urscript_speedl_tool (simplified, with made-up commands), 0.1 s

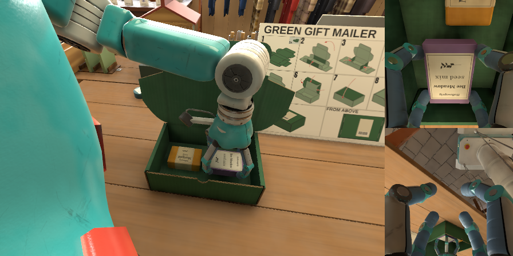R 331 185 -115, -12 98 16, -98 -15 16, 45, tips 0 -29 124, 29 0 123, 0 29 123, -29 0 123. L 73 335 264, -1 100 0, -59 0 81, 79, tips 0 47 123, 45 0 123, 0 -45 123, -47 0 123. Base. Head 55 42. Camera 393, 0 67 74, 100 0 0

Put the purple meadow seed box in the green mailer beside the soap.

right: speedl(in_tool([0.000, 0.000, 0.000, 0.00, 0.00, 0.00]), a=5)
right: rq_move(165)
right: set_thumb([0.000, 0.000, 0.000])
right: set_index([0.000, 0.000, 0.000])
right: set_middle([0.000, 0.000, 0.000])
right: set_ring([0.000, 0.000, 0.000])
left: speedl(in_tool([-0.002, -0.001, 0.089, 0.00, 0.00, 0.00]), a=5)
left: rq_move(126)
left: set_thumb([0.000, 0.000, 0.000])
left: set_index([0.000, 0.000, 0.000])
left: set_middle([0.000, 0.000, 0.000])
left: set_ring([0.000, 0.000, 0.000])
set_base([0.000, 0.000, 0.00])
set_head([0.00, 0.00])
